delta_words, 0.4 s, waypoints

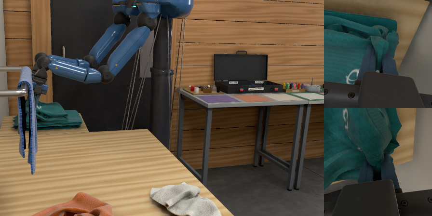R -717 454 2035, -26 96 -10, -89 -28 -35, 15. L -646 455 1855, -26 96 -10, -89 -28 -35, 14. Base. Camera 1384, 1 23 97, 100 -4 0

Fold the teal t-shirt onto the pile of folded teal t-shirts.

R left 42 up 5 near 16 tipnear 3 tipleft 8 close 7 L left 42 up 4 near 17 tipnear 3 tipleft 7 close 6 B500500500
